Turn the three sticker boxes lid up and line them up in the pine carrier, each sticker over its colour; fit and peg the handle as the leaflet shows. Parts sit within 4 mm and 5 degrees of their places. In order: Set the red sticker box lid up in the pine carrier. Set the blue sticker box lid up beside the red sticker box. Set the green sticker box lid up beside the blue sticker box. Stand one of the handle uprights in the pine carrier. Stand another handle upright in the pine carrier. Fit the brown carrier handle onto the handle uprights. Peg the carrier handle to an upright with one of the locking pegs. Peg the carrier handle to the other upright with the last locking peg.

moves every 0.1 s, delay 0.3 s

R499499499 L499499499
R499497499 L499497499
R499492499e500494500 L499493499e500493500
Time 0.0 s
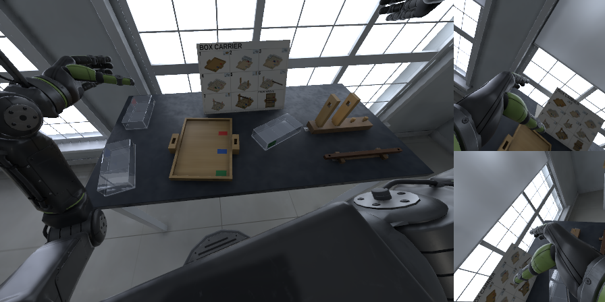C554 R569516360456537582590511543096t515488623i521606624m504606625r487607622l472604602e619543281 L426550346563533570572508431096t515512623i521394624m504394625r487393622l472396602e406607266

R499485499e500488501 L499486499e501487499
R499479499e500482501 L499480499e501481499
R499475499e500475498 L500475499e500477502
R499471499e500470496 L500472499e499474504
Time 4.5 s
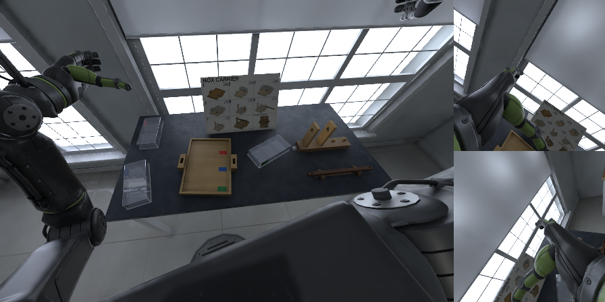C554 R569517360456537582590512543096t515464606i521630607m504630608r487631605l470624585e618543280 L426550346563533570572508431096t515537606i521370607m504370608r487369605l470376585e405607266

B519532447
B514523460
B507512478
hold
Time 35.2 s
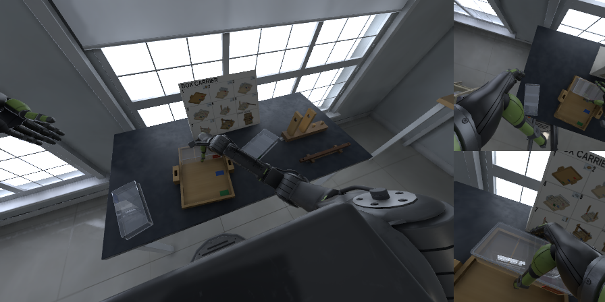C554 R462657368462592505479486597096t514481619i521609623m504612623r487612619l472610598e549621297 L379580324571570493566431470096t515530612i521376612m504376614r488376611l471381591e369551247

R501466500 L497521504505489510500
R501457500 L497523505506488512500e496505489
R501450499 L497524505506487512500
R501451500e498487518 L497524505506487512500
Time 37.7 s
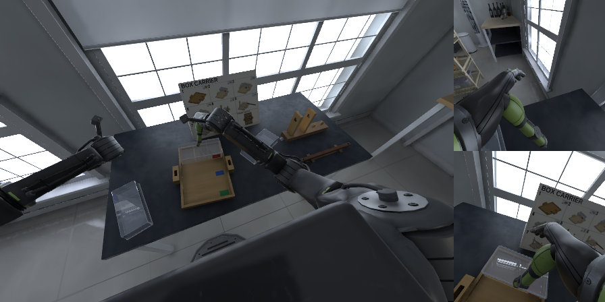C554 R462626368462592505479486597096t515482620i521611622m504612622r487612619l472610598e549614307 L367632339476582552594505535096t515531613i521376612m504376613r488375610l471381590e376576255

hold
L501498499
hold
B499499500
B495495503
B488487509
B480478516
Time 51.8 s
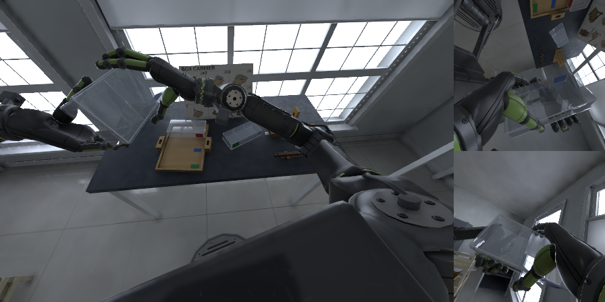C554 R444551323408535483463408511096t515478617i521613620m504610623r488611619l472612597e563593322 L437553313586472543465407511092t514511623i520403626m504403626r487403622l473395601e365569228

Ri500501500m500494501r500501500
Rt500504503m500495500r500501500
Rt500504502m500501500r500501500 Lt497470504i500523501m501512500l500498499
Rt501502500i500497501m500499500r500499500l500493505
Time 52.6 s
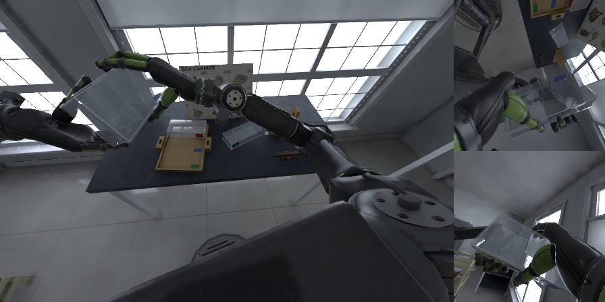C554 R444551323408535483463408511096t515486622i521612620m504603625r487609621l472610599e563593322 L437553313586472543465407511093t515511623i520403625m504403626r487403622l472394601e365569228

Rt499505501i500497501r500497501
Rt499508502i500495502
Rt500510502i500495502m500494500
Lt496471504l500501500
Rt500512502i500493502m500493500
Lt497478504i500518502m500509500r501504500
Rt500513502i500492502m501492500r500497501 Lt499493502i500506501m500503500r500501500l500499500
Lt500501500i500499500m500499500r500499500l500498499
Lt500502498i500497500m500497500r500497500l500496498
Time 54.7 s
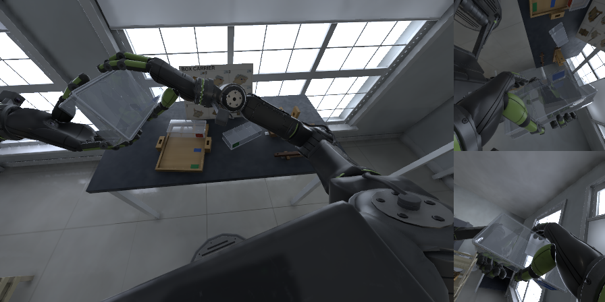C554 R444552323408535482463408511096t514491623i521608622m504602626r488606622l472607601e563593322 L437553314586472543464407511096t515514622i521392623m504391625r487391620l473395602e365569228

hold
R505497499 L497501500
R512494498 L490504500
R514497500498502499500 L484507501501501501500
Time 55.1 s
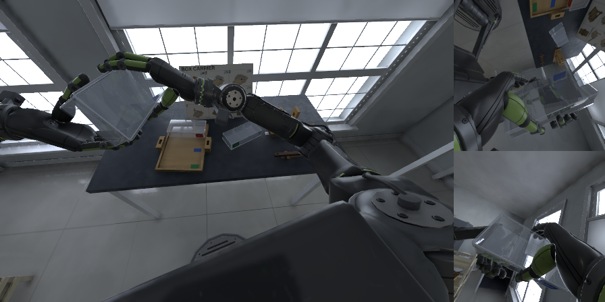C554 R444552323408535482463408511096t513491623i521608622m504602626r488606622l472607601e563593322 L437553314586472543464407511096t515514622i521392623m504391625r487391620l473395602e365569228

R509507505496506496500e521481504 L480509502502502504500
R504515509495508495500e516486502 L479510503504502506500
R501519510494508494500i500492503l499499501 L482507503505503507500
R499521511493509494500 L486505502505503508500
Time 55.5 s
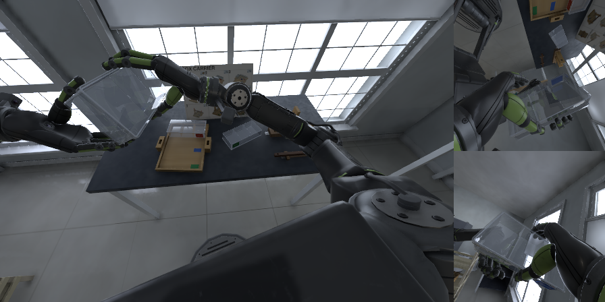C554 R448551324408536484462409514096t515492623i521608622m504602626r488606622l472604602e569588322 L431555314587473541466407510096t515514622i521392623m504391625r487391620l473395602e365569227

R498524513492511493500l499500500 L487504503506504510500
R497527516492513492500l500501500 L485505503508505513500
R497530517491514491500 L484505503510506515500
R497531518491514491500 L484505504510506515500
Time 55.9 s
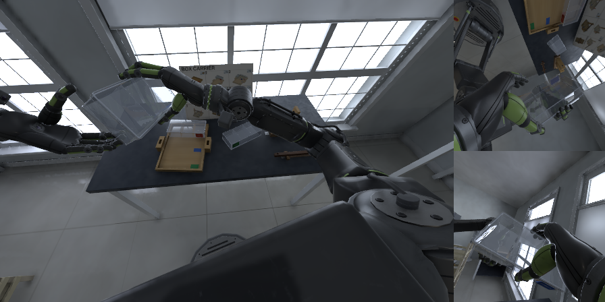C554 R448559328410542491457413526096t515492623i521608622m504602626r488606622l472605602e569594319 L424559315590478537475403506096t515514622i521392623m504391625r487391620l473395602e365569227

R497531518491514491500t498512502m501490501r499497501l500501499 L484505504509506515500
R497531517491514491500 L485505504509506515500
R497531517491513491500 L485504504510506515500
R497530517491513491500 L485505503510506515500
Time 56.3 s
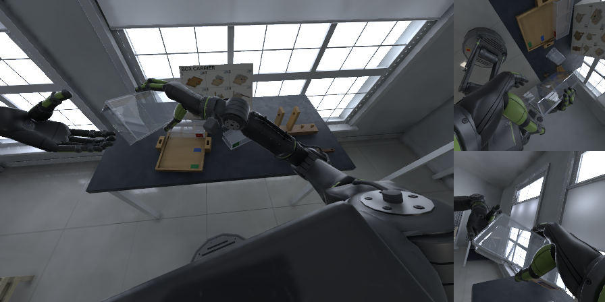C554 R446573336415553502454424546096t515492623i521608622m504602626r488606622l472606601e561608311 L417562316596494527495400494096t515514622i521392623m504391625r487391620l473395602e366568231

R497530517491514491500 L485505503509506515500
R496530517491514491500 L485505503509506514500
R496530517491513491500 L485504503510506514500
R496531517491513491500e482500500 L485504503510506515500
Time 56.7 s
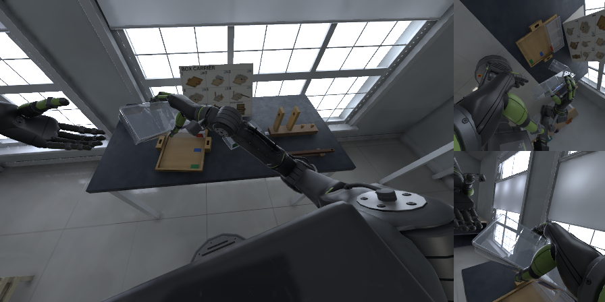C554 R445589345426566510456440567096t514492623i521608622m504602626r487606622l472607600e551616304 L409566318597515517518404477096t515514622i521392623m504391625r487391620l473395602e366566234

R496531517491513490500e486495506 L485504503509506515500
R497530518491514490500e488490511 L486505503509506515500
R496530518491514491500e489487515 L486505503510506515500
R496530518492513491500e487486515 L485505503510505515500
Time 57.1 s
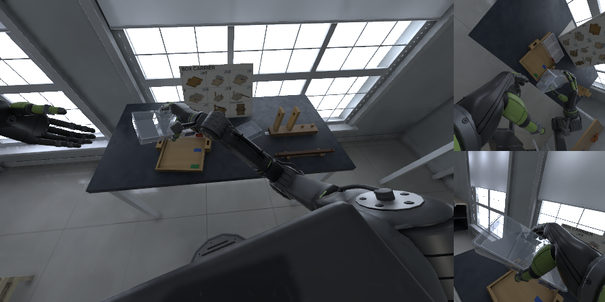C554 R443602352436576514463454581096t514492623i521608622m504602626r487606622l472607600e545617303 L402569319594531512533413464096t515514622i521392623m504391625r487391620l473395601e366565235

R496530518492513491500e480489509 L485505502510505515500
R496530518491514491500e474492503 L486505502509506515500
R496530518491513491500 L486505502509506514500
R496530517491512491500 L486505502510506514500
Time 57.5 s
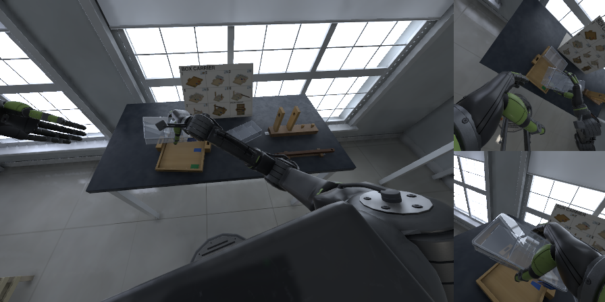C554 R442616361450586514475471592096t514492623i521608622m504602626r487606622l472607600e539613308 L395572321586550510547428449096t515514622i521392623m504391625r487391620l473395601e366564234

R497530516492512492500 L486505502510506515500
R498532514494511493500e475489501 L486505502510506515500
R498531510496508495500e483488504 L488505502508505513500
R500527505497504497500e491491505 L491504501507504511500
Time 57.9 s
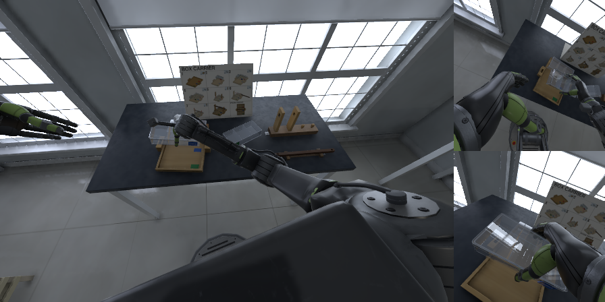C554 R440630369465593510491486599096t514492623i521608622m504602626r487606622l472607600e528609309 L388576322574566511556448435096t515514622i521392623m504391625r487391620l472394601e365564231

R501518502t498511502i500493502r501497501e497494503 L495502501505503507500e499498494
R502507500500501500500e499497501
L501498499
hold
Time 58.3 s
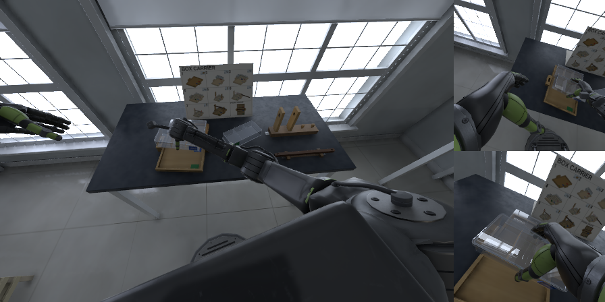C554 R439644374473596506502494600096t514492623i521608622m504602626r487606622l472607600e521605310 L381579323561578514558468425096t515514622i521392623m504391625r487391620l472394601e365564227

hold
hold
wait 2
Rt500511502r499497501 Ll499499499
hold
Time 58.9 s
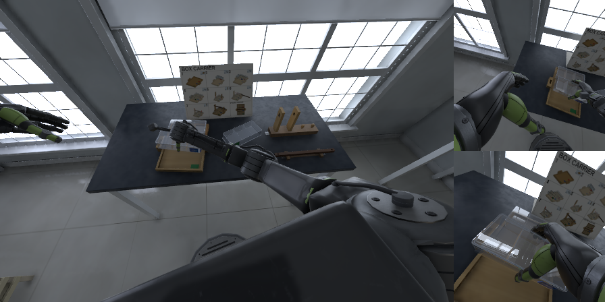C554 R439647374474596506503494600096t514491623i521608622m504602626r488606622l472607600e520604310 L380579324559579515558471424096t515514622i521392623m504391625r487391620l472394601e365563226

hold
R501496499501499497500e497493504 Ll500498499
R501495498503499493500e495488508
R501498497503499492500e493488507
R501502497503499492500
R501501498
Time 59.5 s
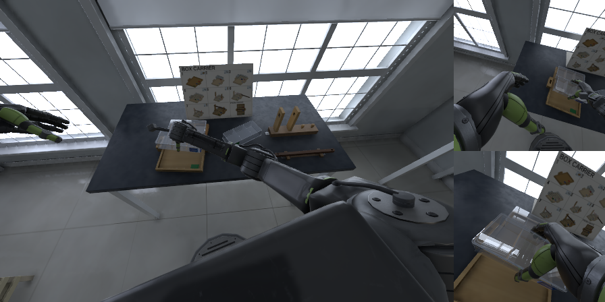C554 R439646374477597507502493600096t515491623i521608622m504602626r487606622l472607600e520604311 L380579324559579515558471424096t515514622i521392623m504391625r487391620l472395602e365563226

hold
hold
R502498499500500500500
hold
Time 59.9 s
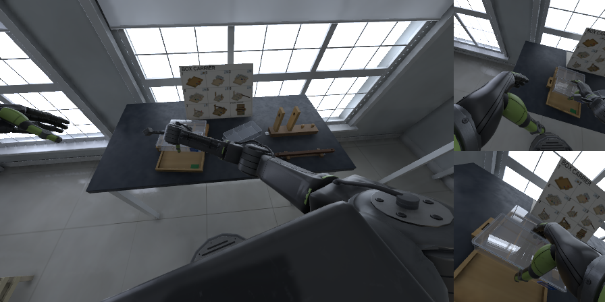C554 R439647373485598510501490599096t515491623i521608622m504602626r487606622l472607600e518601313 L380579324560579515558471424096t515514622i521392623m504391625r487391620l472393601e365563227

Rt498510501m500490500
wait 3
R501504502500500501500i500491503m501489501r501495501e499495504
R501510504500499502500e500493506
R502512506500499502500t496508501e499496503
R502510505500500502500e498499499
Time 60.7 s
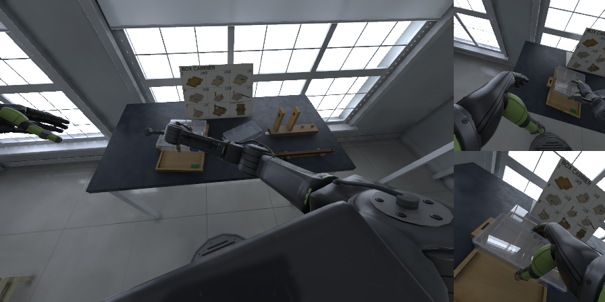C554 R440647373486598510501490599096t516494624i521609622m504603626r487607622l472607600e518601313 L380579324559579515558471424096t515514622i521392623m504391625r487391620l472393601e365563226

R501510502500500502500e497500498
R501509499e497499499
R503506499e499498501
R504503499e500497502
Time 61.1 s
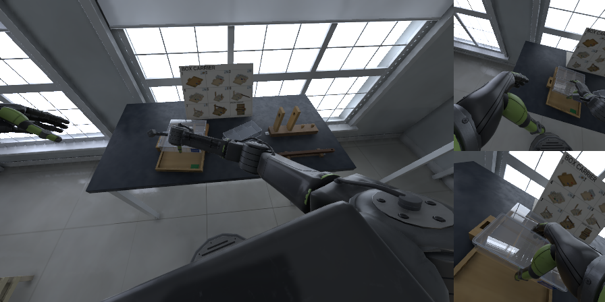C554 R440652375483598510500490599096t515493624i521609622m504603626r488606622l472607600e518599314 L380579324559579515558471424096t515514622i521392623m504391625r487391620l472393601e365563226

R503503500500500499500e496495502
R501503500500500497500e492494500
R500504500500500497500e489494500
R499503499500500498500e490494499
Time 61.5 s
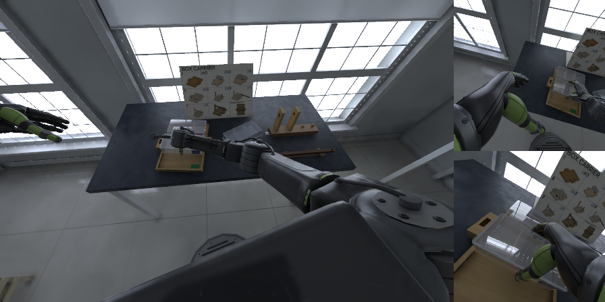C554 R440656375482598510500490599096t514493623i521609622m504602626r488606622l472607600e519599314 L380579324559579515558471424096t515514622i521392623m504391625r487391620l472393601e365563227

Re492496500
R501499499
hold
hold
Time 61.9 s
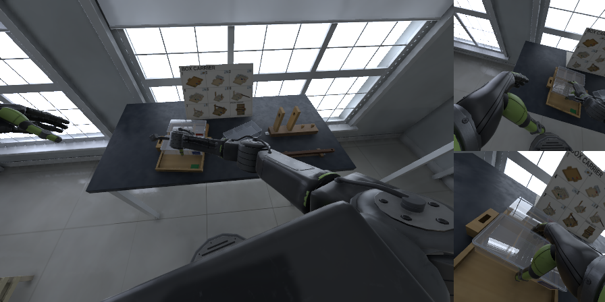C554 R440658376486599510500490599096t514493623i521609622m504602626r488606622l472607600e516596314 L380579324559579515558471424096t515514622i521392623m504391625r487391620l472393601e365563227

hold
Rt499509501m501489500r499496501
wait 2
Rt499504501i500496502m500494501r500498501
Rt499500500i500499500m500500501r501500500
Rt499498500i500501499m500502500r500502499l500502498
Rt500497499i500503497m500504498r500504498l500504497
Rt500492497i500507495m500507496r500505497l500505496
Rt500492497i500508496r500505497l500501500
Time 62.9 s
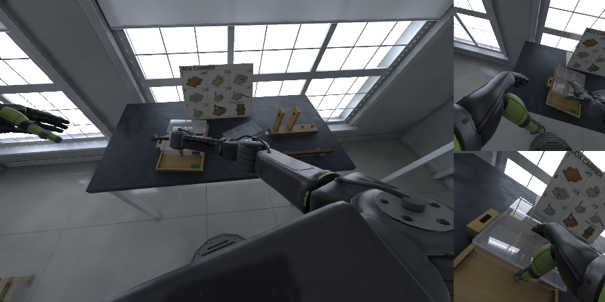C554 R439658376486598510500490599096t515491623i521610621m504604627r488607622l472607600e515596315 L380579324559579515558471424096t515514622i521392623m504391625r487391620l472393601e365563227

Rt500495498i500502500m500503499r500501500l500498502
Rt500499500i500497503
Rt500501501i500496503
Ri500495503r500499500
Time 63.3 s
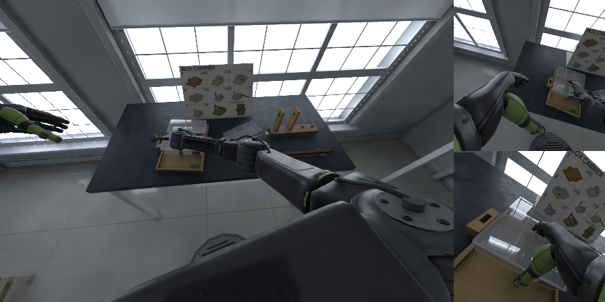C554 R440658376486599510500490600096t515483620i521617617m504609623r487612618l472611597e515596315 L380579324559579515558471424096t515514622i521392623m504391625r487391620l472393601e365563227

R501496500503500499500i500496502m501502499
R501491499506500499500t500501500
R501487497508500500500e505497505
R502486496509500500500e506495506
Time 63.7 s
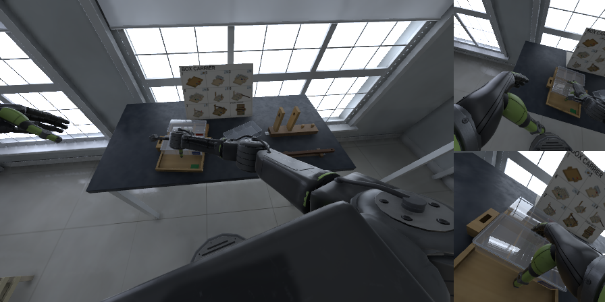C554 R440658376486598510500489599096t515483621i521612621m504609624r487611620l472609599e515596315 L380579324559579515558471424096t515514622i521392623m504391625r487391620l472393601e365563227

R501488501508500500500m499499500e502495503
R501494508
R501498513
R502499514e492490502
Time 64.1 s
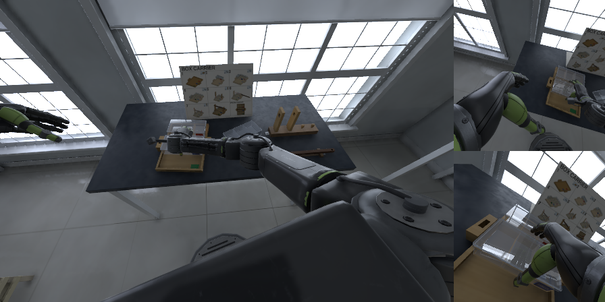C554 R439653376487596524500476597096t515484621i521610622m504611623r487611619l472609599e518595317 L380579324559579515558471424096t515514622i521392623m504391625r487391620l472393601e365563227

R502499512e493489503
R502498509e494493501
Rt501502500
R501498501
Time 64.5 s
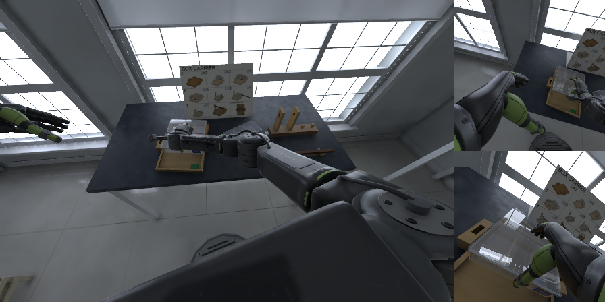C554 R440653381487596524500476597096t515483621i521610622m504610623r487611619l472609599e516593317 L380579324559579515558471424096t515514622i521392623m504391625r487391620l472393601e365563227

R501497499
R502495497
R502492496
R501490497
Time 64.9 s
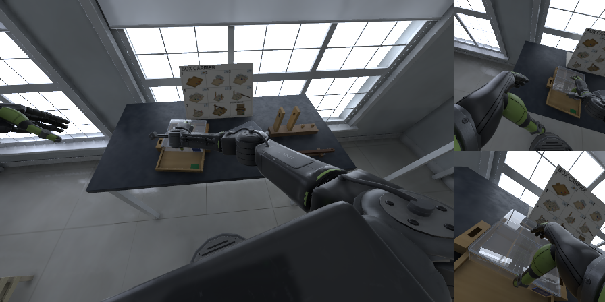C554 R440652383487596524500476597096t515483620i521610622m504610623r487611619l472609599e515591318 L380579324559579515558471424096t515514622i521392623m504391625r487391620l472393601e365563227

R501491498
Rt499499500
hold
hold
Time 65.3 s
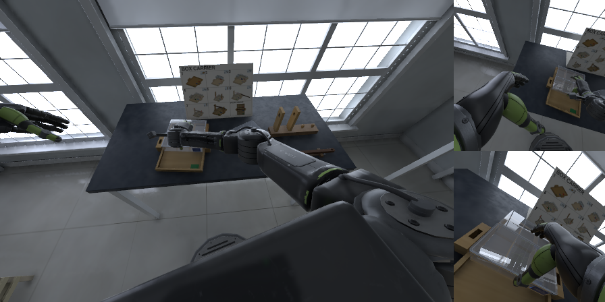C554 R440649382487596524500476597096t516484621i521610622m504610623r487611619l472609599e516591318 L380579324559579515558471424096t515514622i521392623m504391625r487391620l472393601e365563227

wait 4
R502491499t500492496i500512492m500512492r500508495l500508494 Lt500508495i500488492m501489492r500492495l500492494
R504483499500499500500t503486492i500514491m500514491r500513491l499512490 Lt501517490i500482487m500480485r500482487l498483485
R512480502499497501500i500511492 Lt499519487i500485489
R523483504497494502500t499494495r500507495 Lt499512491i500489492m500490492
R537490507495490503500t498498498 Lt500505495i500495496r500494496l499496495
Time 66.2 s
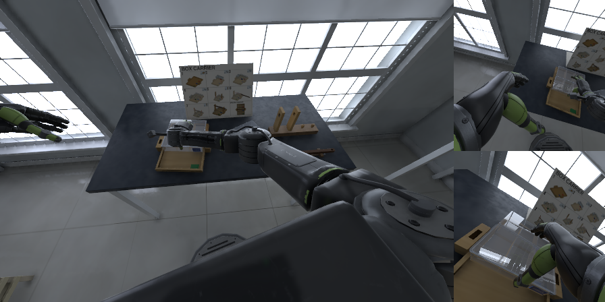C554 R440648382487596524500476597096t515481620i521613620m504613621r487613618l472610598e517590319 L380579324559579515558471424096t515516621i521389621m504389623r487389619l472391599e365563227

R548497508494487504500 Lt501502498
R553501509494486505500 Lr500498498
R554502509494486505500
R553502509494485505500e555488500 Lt500500499
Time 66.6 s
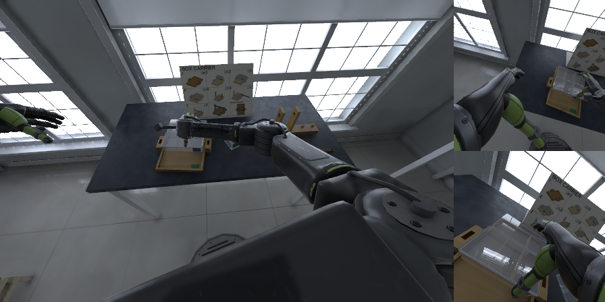C554 R449642383483597519491479597096t516469612i521623612m504624614r487624610l471619590e532588325 L381579324560579515558471424096t515535609i521372609m504371610r487372607l470378587e365563227

R552502509493485505500e548483499
R550502509493486505500e539483498
R547502508494487504500e532483497
R541501508496489504500
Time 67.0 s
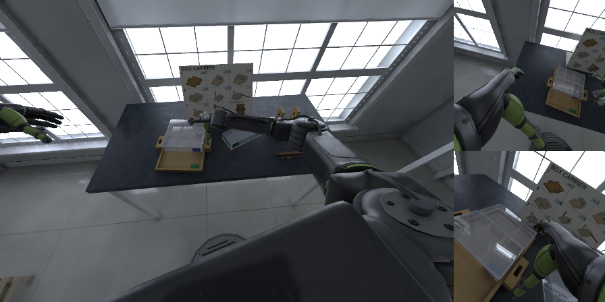C554 R470643387474596506472487595096t515469612i521624612m504624614r487625610l471619590e558586326 L380579323559579515558471424096t515536607i521371608m504371609r487371605l470378587e364563226

R534500506496491503500
R521500503497495502500
R508499501499498501500
hold
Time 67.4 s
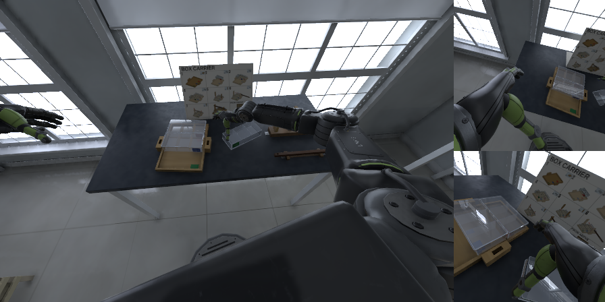C554 R490644390468595492455492589096t515469612i521624612m504624614r487625610l471619590e573580325 L380579323559579515558471424096t515535607i521371608m504371609r487370605l470377586e364563226

R500499498
hold
hold
B499498500
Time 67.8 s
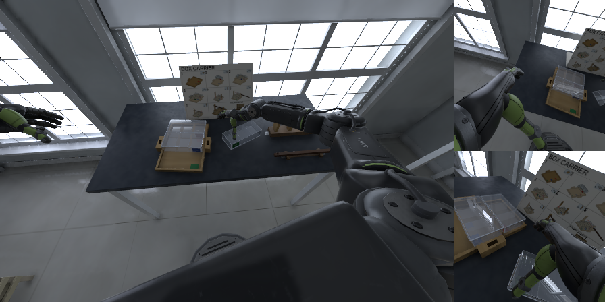C554 R495644391467594489451493587096t515469612i521624612m504624614r487625610l471619590e575579324 L380579323559579515558471424096t515535607i521371608m504371609r487370605l470377586e364563226

B497488501
B494475502
B491465502
B491464502
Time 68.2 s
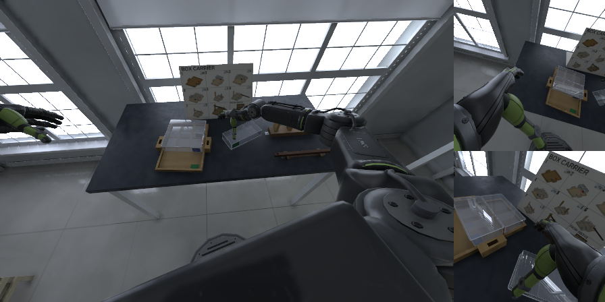C554 R495644391467594489451493587096t515469612i521624612m504624614r487625610l471619590e575579324 L380579323560579515558471424096t515535607i521371608m504371609r487370605l470377586e364563226

L505497499500500501500 B493472502
hold
hold
hold
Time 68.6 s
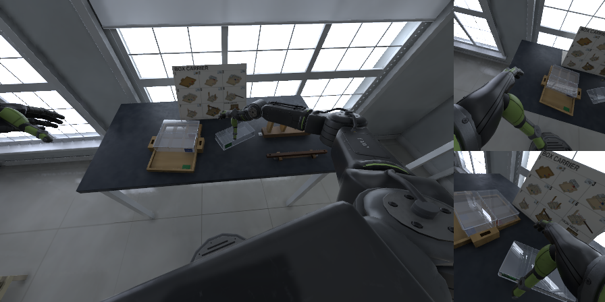C554 R496644391467594489451493587096t515469612i521624612m504624614r487625610l471619590e576580324 L381579324559579515558471424096t515535607i521371608m504371609r487370605l470377586e364563227

hold
hold
hold
hold
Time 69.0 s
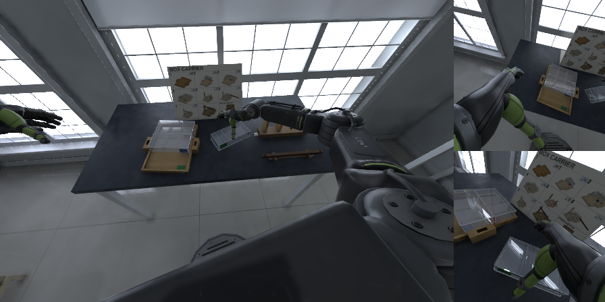C554 R494644391467594488451494587096t515469612i521624612m504624614r487625610l471619590e574580324 L379580323559579515558471424096t515535607i521371608m504371609r487370605l470377586e364563226

hold
hold
hold
R498504498t500505503i500495504m500494504r500495504l501495505
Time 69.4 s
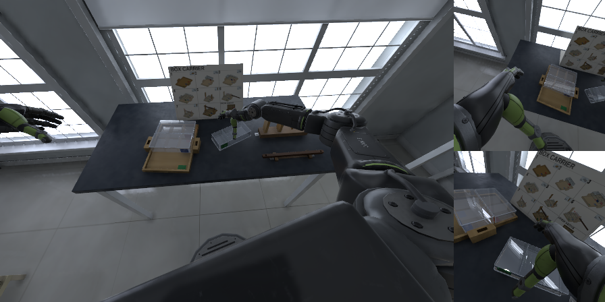C554 R495644391467594489451493587096t515469612i521624612m504624614r487625610l471619590e575579324 L380579323559579515558471424096t515535607i521371608m504371609r487370605l470377586e363563226

R497511497
R496518496i500495504m500494504r500494504l500495505
R495521496t500502501i500495503m500495503r500494504l500495504
R493521496t500502501i500495504m500495504r500495504l500495504
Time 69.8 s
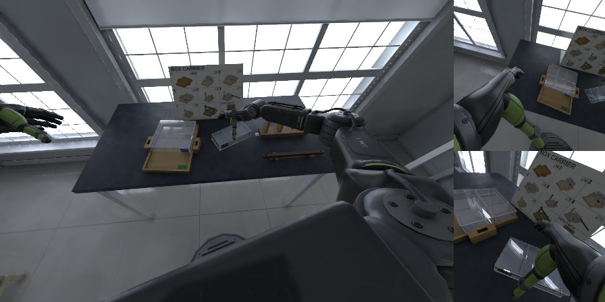C554 R495645391467594489451493587096t515470613i521623613m504623615r487624611l472618591e575580324 L380579323559579515558471424096t515535607i521371608m504371609r487370605l470377586e364563226

R493518497t500502501i500495503m500495503r500495503l500496503
R495514497t500504502i500495503m500495503r500494503l500496503
R497510497t500504503i500493504m500495503r500494503l500493505
R499505498t500504503i500495503m500495503r500495503
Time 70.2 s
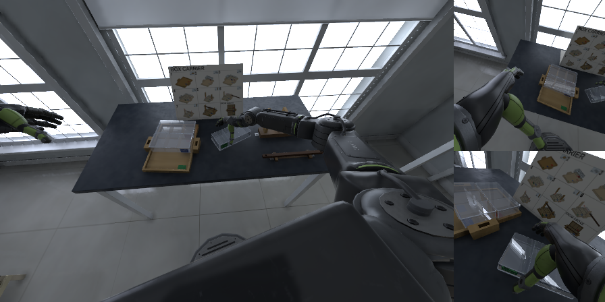C554 R492654389467594488451494587096t515475616i521616618m504616620r488616617l472611598e571585323 L380579323559579515558471424096t515535607i521371608m504371609r487370605l470377586e364563226

Rt500504502i500494503m500495502r500496502l500495503
R501500499t500506503i500494502m500495501r500495501l500501500
Rt500506503i500495502m500495501r500495501
Rm500494500r500494500
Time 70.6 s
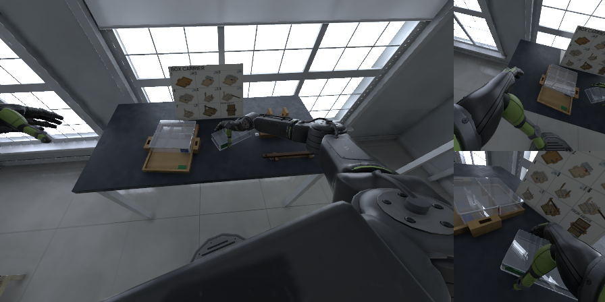C554 R490659389467594489451493587096t515479619i521609623m504609624r488609620l472604602e568587323 L380579323559579515558471424096t515535607i521371608m504371609r487370605l470377586e364563226

Rt500504502i500493500m500494500r500495500
Rt500502501i500499500m500495500r500495500
Rt500501500i500502500m500494500r500495500
Ri500502500m500499500r500494500l499499501
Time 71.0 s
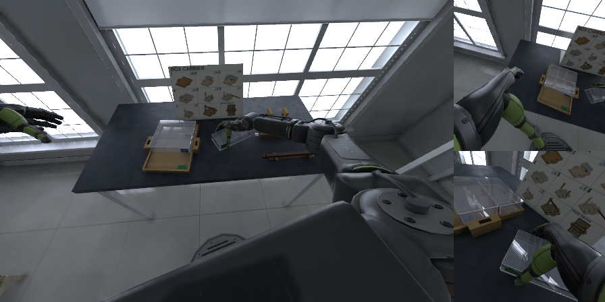C554 R490659389467594489451493587096t515486622i521604625m504603625r488603622l472604602e568588323 L380579323559579515558471424096t515535607i521371608m504371609r487370605l470377586e364563226

Rt500516504i500489501m500497500r500498500
Rt500530506i500482503m500494501r500496501l500498501
Rt500540505i500480502m500490501r500494501
Rt500536504i500484501m500490500l500499500
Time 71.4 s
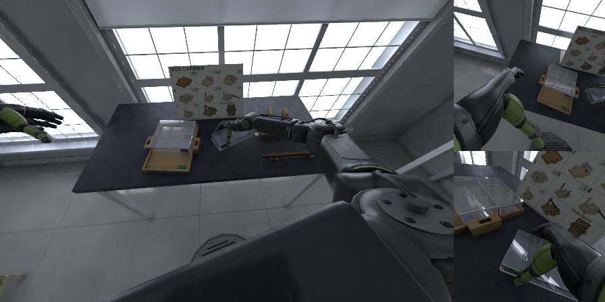C554 R490659389467594489451493587096t516485622i521604625m504598625r488597621l472604602e568588323 L380579323559579515558471424096t515535607i521371608m504371609r487370605l470377586e364563226

Rt500536504i499483502m500489500l500501500
hold
Rt499535503
R501499499 L502498499
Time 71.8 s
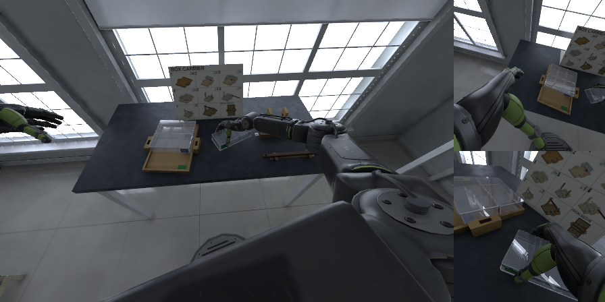C554 R490659389468594488450494587093t516490624i521598626m504598626r487598621l472603603e568587324 L380579324559579515558471424096t515535607i521371608m504371609r487370605l470377586e364563227

R501493499 L505497500501499498500
R500484500 L510495501502499495500
R499474499500501501500t498533503i500481502m501487500 L515493502503498493500
R498467497498502503500e509484504 L518492503503498491500
R496462495496503506500e510484503 L519492503503498490500
